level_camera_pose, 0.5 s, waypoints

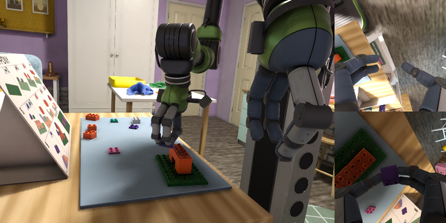R 11 188 504, -13 91 -39, -34 -41 -85, 26, tips 0 -22 129, 12 20 130, -12 23 130. L 125 87 247, 0 100 -1, -10 -1 -99, 43, tips 0 31 129, 12 -30 131, -12 -30 130. Base. Camera 278, 2 21 98, 100 -7 0
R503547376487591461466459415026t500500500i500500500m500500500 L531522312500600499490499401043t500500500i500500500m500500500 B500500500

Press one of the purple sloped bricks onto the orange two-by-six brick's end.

R512547379494597477406487469011t500513494i500490495m500488494
